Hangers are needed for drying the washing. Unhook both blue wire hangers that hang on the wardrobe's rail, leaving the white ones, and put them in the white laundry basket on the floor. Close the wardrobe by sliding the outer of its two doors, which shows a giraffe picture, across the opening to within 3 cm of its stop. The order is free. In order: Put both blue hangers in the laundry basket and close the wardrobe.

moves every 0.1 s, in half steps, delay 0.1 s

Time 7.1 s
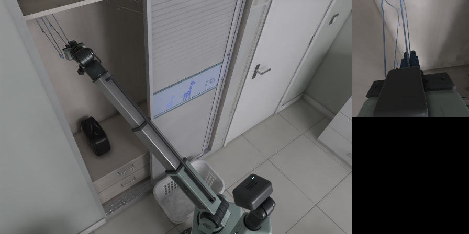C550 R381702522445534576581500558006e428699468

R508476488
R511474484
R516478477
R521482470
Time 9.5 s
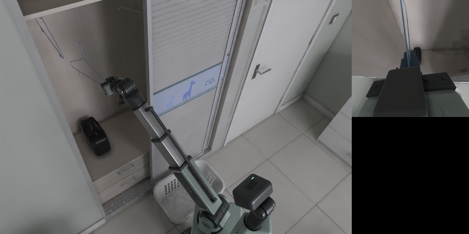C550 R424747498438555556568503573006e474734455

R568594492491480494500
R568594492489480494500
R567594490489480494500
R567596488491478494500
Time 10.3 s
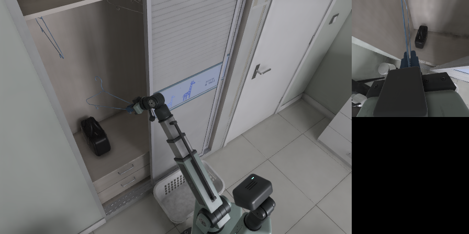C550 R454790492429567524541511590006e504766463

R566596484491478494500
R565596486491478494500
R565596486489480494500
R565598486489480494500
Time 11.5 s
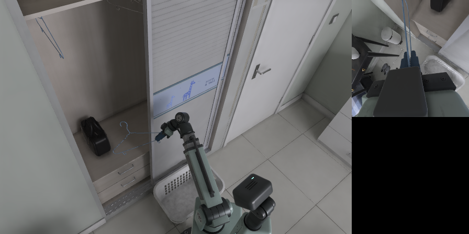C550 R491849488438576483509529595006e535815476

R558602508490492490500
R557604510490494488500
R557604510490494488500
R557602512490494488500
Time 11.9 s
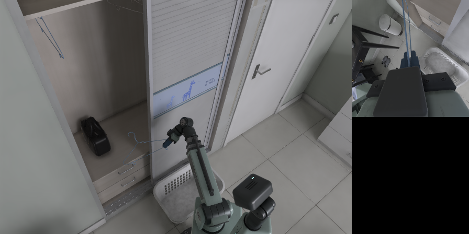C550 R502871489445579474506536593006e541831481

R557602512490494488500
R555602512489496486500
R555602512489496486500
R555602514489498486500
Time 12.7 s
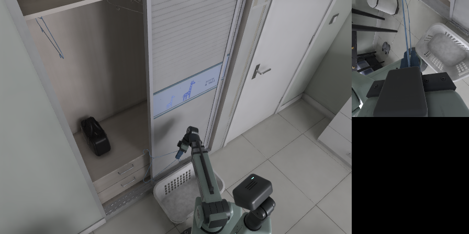C550 R526914494461582458510549586006e552865494

R557602510489498484500
R557602510489500484500
R557602512487500486500
R555600510487500486500
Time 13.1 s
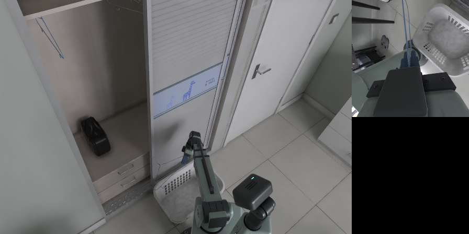C550 R538935496470581450515556582006e557883501

R553600511487500486500
R552602509487502486500
R552604509487502486500
R548594507488502488500
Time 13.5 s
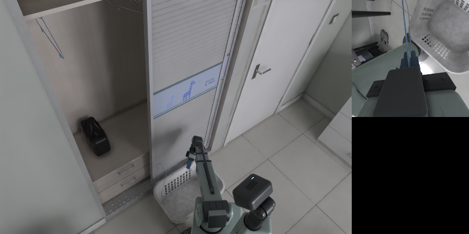C550 R550959498478578442522562575006e563903507

R542588509488500490500
R534572508490500492500
R525552506495500493500
R515530503497502496500
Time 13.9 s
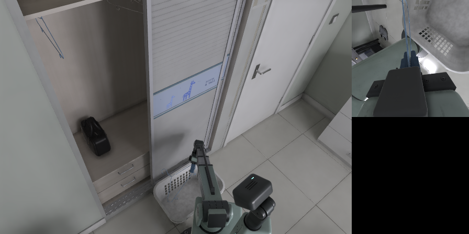C550 R556973499482576437526565571006e567918513

R506514501
hold
hold
R506524501496500499500
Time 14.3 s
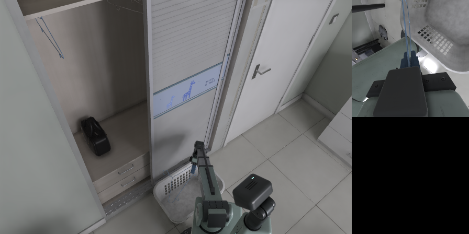C550 R557974499482575437527565571006e568920513

R514552501493502497500
R523580504489504494500
R527598503486504492500
R532612506486504490500
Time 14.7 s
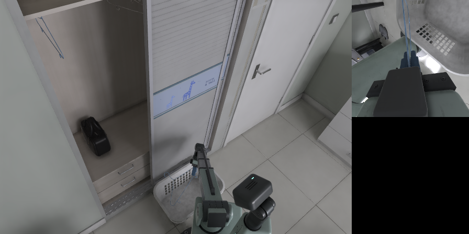C550 R561989500483571432531570565006e571936517

R531610504486504490500
R529612505486506490500
R529610505486506492500
R530608507488504492500
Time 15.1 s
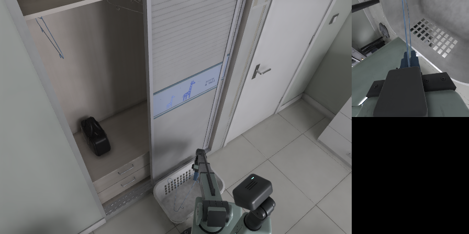C550 R567999501485565425538574556006e575960523

R530610507488504492500
R528612509486506490500
R528608509486506492500
R524598508488506492500
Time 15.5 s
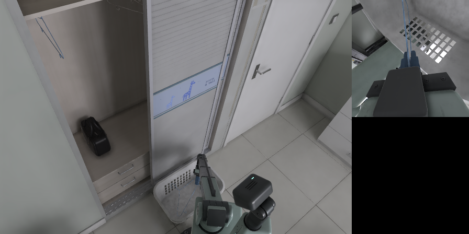C550 R574999503485558420545576546006e580985529

R520582507491506494500
R513566506493504495500
R511548506495502497500
R507534505497502496500
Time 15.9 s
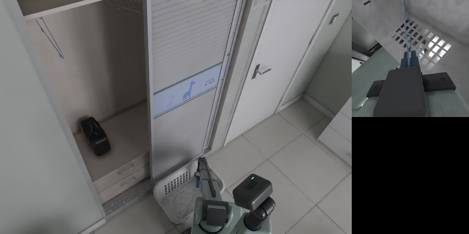C550 R576999504485554417548577542006e583999533

R505522503498502498500
R502512502
hold
hold
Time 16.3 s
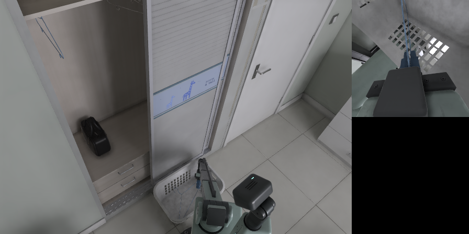C550 R577999504485554417549577540006e584999534

hold
R500500502500500500536
hold
hold
hold
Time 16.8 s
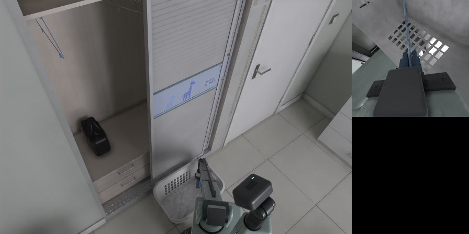C550 R577999504485553417549577540021e584999534

hold
hold
hold
hold
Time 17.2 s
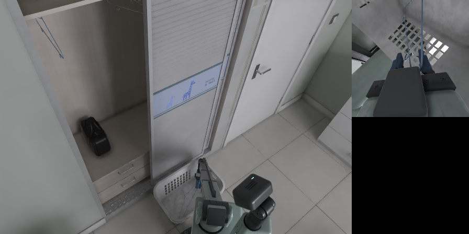C550 R577999504485554417549577540042e584999534

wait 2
R504486522
R508468543
R505442560506502501500
R499422559513506502500
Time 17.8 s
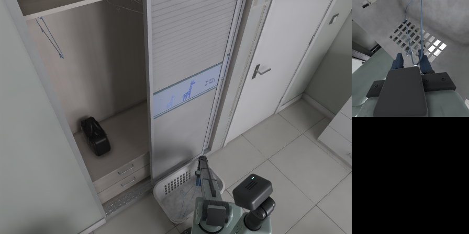C550 R578999512484555418549577541042e585998540

R484404544517508503500
R468396526519510503500
R455394508517508503500
R449396501517508505500
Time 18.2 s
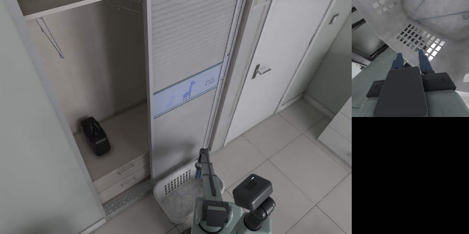C550 R572999518478564426551572548042e583974541

R444398496517508505500
R441400490515508503500
R439400487515508503500
R439402487515508503500
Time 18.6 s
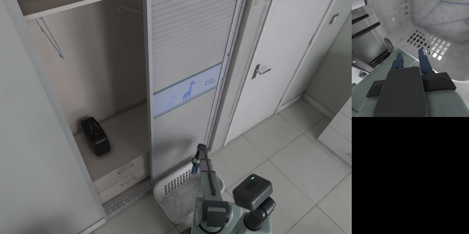C550 R560999517473572436552567553042e575950533

R436402485513508504500
R436402485513508506500
R436402485515506505500
R440404484515506503500
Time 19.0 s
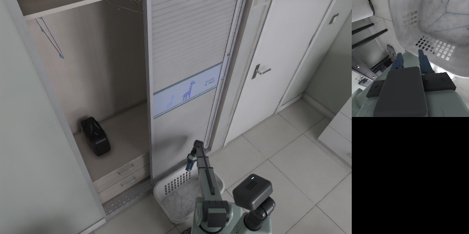C550 R546981513468578446553562558042e566928523

R439402487515508503500
R439402489513508506500
R439400489513508506500
R439400489515508503500
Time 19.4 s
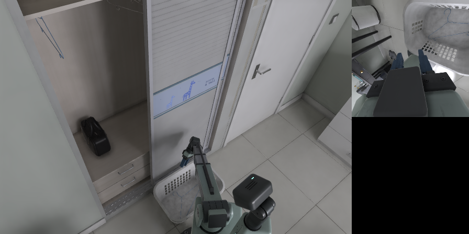C550 R535963511463582455554558561042e558907514

R439400489515508503500
R439400489515506505500
R439400489515506505500
R441400488515508505500
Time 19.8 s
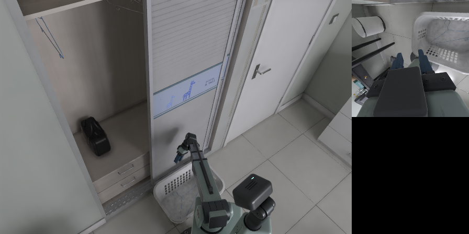C550 R522942509460585466556552565042e549887504

R441400488515508505500
R441400488515508505500
R439400489515508505500
R441400488515508505500
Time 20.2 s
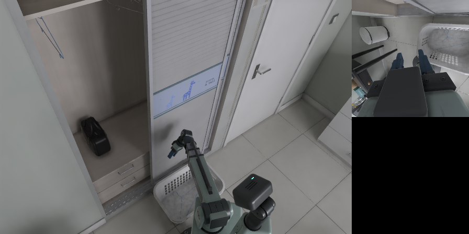C550 R510921507456587478558546567042e541869495

R439398487515508505500
R441400486515508505500
R441402486516506507500
R439398487518506507500
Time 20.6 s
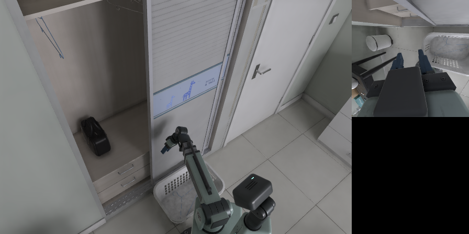C550 R497900504452587491560541569042e533851485

R439400487516508507500
R436398485516508507500
R439402489516508507500
R439398487518508507500
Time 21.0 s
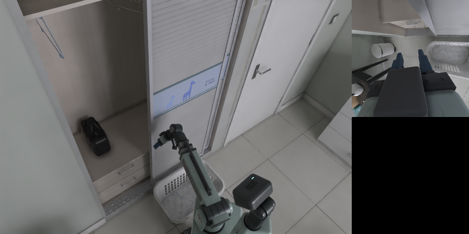C550 R485879500448585504562535570042e525835476

R439398487518508507500
R437398487518508507500
R435398489518506507500
R437400491518506507500
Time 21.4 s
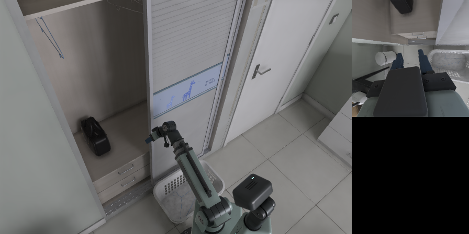C550 R470855497445581519565528571042e516819468

R435396491518508507500
R435398491518508507500
R436398493518506509500
R435396491518506509500
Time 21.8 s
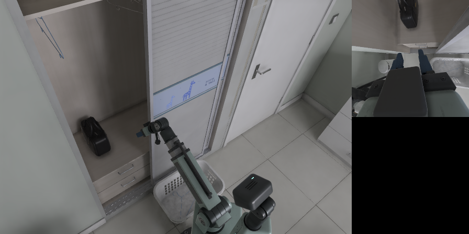C550 R459837495442576530567523570042e506804461

R436396493518508509500
R436400493520508507500
R434398494520508509500
R434396494518506509500
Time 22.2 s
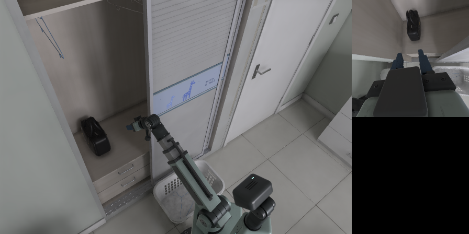C550 R446815493441568543570518569042e495790454

R436396495518506509500
R436398493520506509500
R434398494520506509500
R436398493518506509500
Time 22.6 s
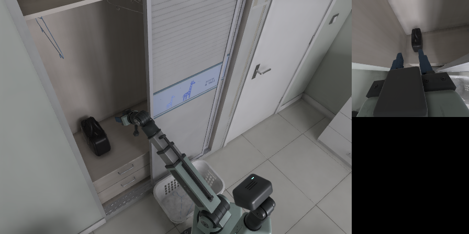C550 R431791492439557555572512568042e483775448

R436398493518506507500
R435396491518508509500
R436398493518508509500
R436398493518506509500
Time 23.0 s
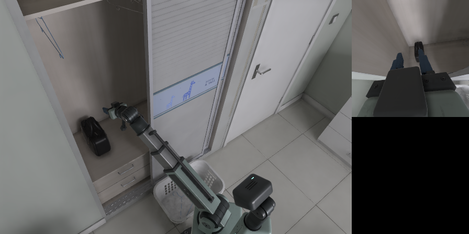C550 R419772491439547564575508565042e470761443

R436396493518506509500
R436398493518506507500
R438398493518506507500
R435396491520506509500
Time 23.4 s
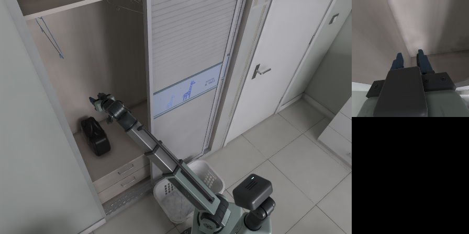C550 R406751489440536572578504563042e457746439

R437396491518506509500
R440400493518506509500
R446410494516506507500
R452424493513504506500
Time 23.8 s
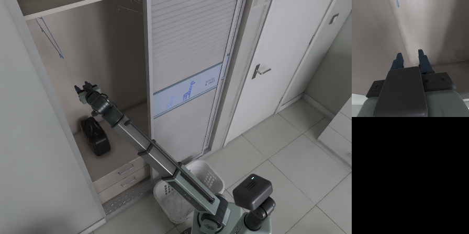C550 R393730487442523578580501559042e444733435

R466446494511502504500
R479464498507502503500
R490484500
hold
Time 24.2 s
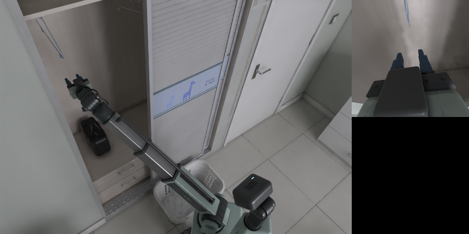C550 R388722487443518580581500558042e438728434

hold
hold
R494488513498500498500
R485472529493500495500
R476454547486500490500
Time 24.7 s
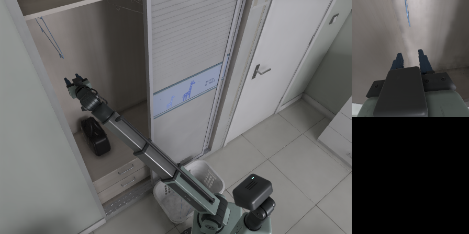C550 R387719489443520580581500558042e436724437

R470446558484500489500
R467448563484502489500
R466460559488500492500
R466474557493500495500
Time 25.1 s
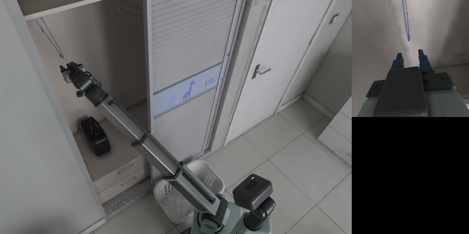C550 R381710500445532577582500558042e428707449

R463488555
R461496554
R465496551
R472496538
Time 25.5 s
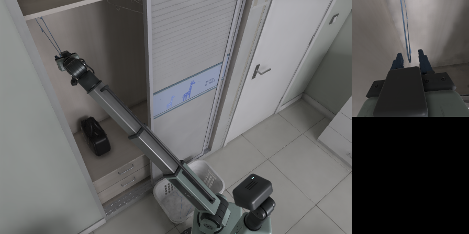C550 R373707513446534577581500558042e420704460

R482498524
hold
hold
hold
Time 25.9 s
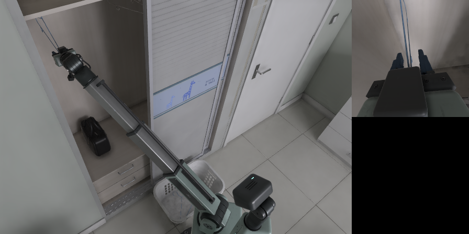C550 R370707516445534577581500558042e418704463

hold
R500500500500500500460
R500500500500500500460
R500500500500500500460
hold
R500500500500500500465
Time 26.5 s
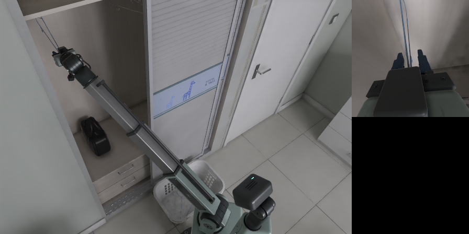C550 R370707516445534577581500558030e418704463

hold
hold
hold
hold
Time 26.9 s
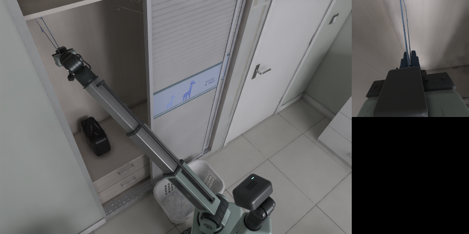C550 R370707516445534577581500558007e418704463

R502492500
R504482497
R503476493
R503476493
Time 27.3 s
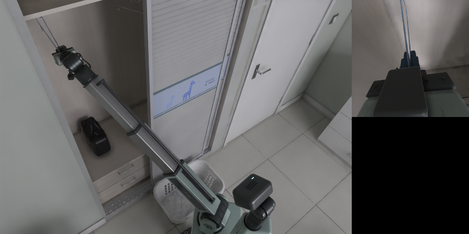C550 R371704515445534576581500558006e418701462

R507476493
R508474490
R509474484
R513474481
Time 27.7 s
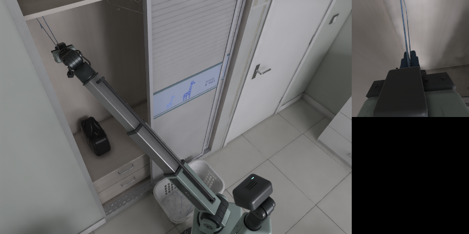C550 R372699513445534577581500558006e420696460

R520480474
R524488467
R527502460
R524512465
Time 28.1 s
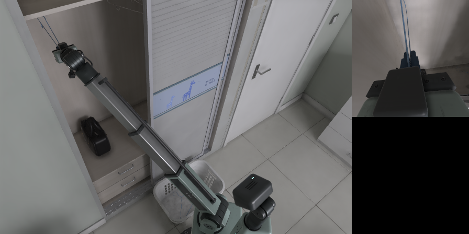C550 R377697506445534577581500558006e424694454

R516512477
hold
hold
hold
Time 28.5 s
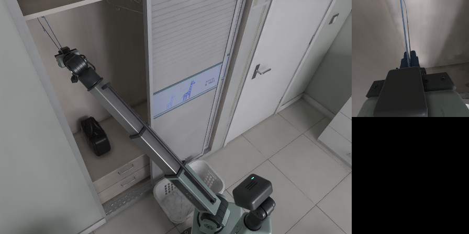C550 R379698503445534577581500558006e426696452

R512520488498496498500
R526544473495490497500
R542570462491484496500
R552588460489482494500
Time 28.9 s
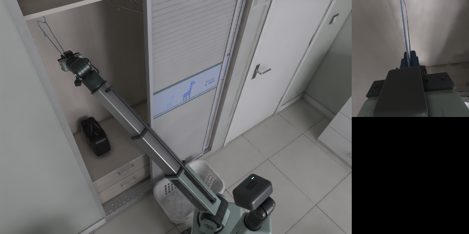C550 R383706499442538572578501563006e433702450

R560596463488480492500
R561598468488480492500
R565600476488480492500
R566602482488480492500
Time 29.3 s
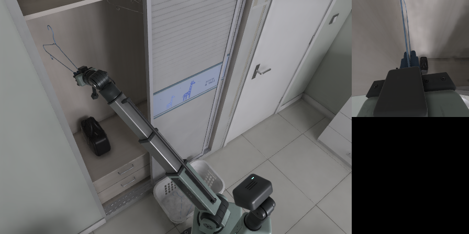C550 R396726492435547559568502573006e449717449

R567600486489482494500
R565596490489482494500
R568600492489482494500
R568598492489482494500
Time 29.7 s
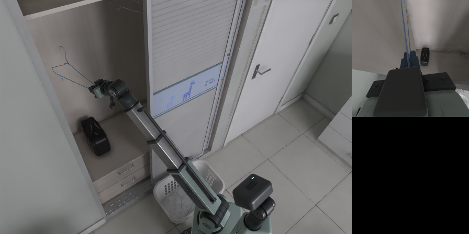C550 R410747490430554546558506582006e465733453

R570598491489482494500
R570598493489482494500
R570600493491482494500
R568596492491482494500
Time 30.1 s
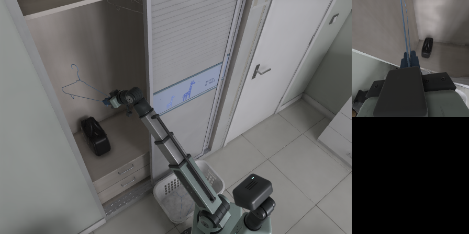C550 R424768488427560532547510588006e480750458

R570596491489482494500
R570598491489482494500
R569596489489482494500
R569596489491482494500
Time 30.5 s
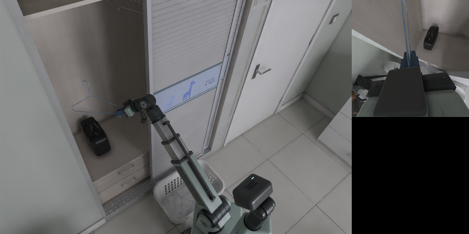C550 R439788486426565517535515592006e494766462

R569596489491482494500
R567596490489482494500
R570600491489484494500
R568598492489484494500
